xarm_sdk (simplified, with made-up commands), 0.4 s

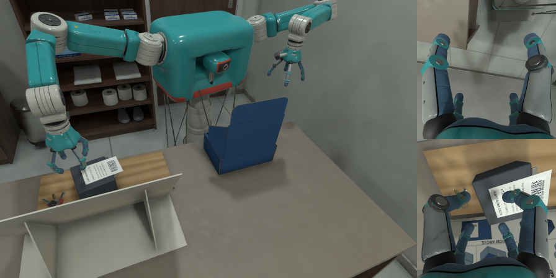R 304 -644 959, 0 1 -100, 90 45 1, 65, tips 0 -40 123, 40 0 123, 0 39 123, -40 0 123. L 301 253 1027, 0 0 -100, -72 -70 0, 126, tips 0 73 123, 72 0 123, 0 -73 123, -73 0 123. Base. Camera 954 -630 1531, -61 45 -65, 55 83 6
right.set_servo_cartesian([304.0, -643.5, 959.1, 179.6, -0.4, 116.5])
right.set_gripper_position(441)
right.move_thumb(0.0, -39.9, 122.7)
right.move_index(39.7, 0.0, 122.7)
right.move_middle(0.0, 39.0, 122.8)
right.move_ring(-39.8, 0.0, 122.6)
left.set_servo_cartesian([301.0, 252.5, 1026.7, -179.7, 0.1, -45.7])
left.set_gripper_position(850)
left.move_thumb(0.0, 73.2, 122.7)
left.move_index(72.5, 0.0, 123.5)
left.move_middle(0.0, -72.7, 123.0)
left.move_ring(-72.7, 0.0, 123.3)
base.move(0.0, 0.0, 0.0)

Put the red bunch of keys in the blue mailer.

right.set_servo_cartesian([315.8, -720.5, 932.0, 179.6, 0.0, 115.7])
right.set_gripper_position(445)
right.move_thumb(0.0, -40.2, 122.8)
right.move_index(40.0, 0.0, 122.8)
right.move_middle(0.0, 39.3, 122.9)
right.move_ring(-40.1, 0.0, 122.7)
left.set_servo_cartesian([301.3, 252.5, 1026.6, -179.8, 0.1, -45.7])
left.move_thumb(0.0, 72.7, 122.6)
left.move_index(72.8, 0.0, 123.4)
left.move_middle(0.0, -73.6, 122.9)
left.move_ring(-72.4, 0.0, 123.4)
